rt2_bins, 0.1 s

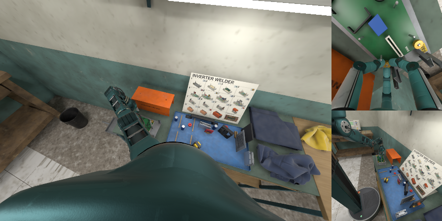R 472 345 38, 2 8 -100, -18 98 8, 11, tips 0 -14 151, 13 7 151, -12 7 151. Base. Camera 99 13 754, 53 10 -84, 19 -98 0

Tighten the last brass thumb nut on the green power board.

0 128 128 128 128 128 127 225 128 128 128 128 128 128 128 128 128 128 128 128
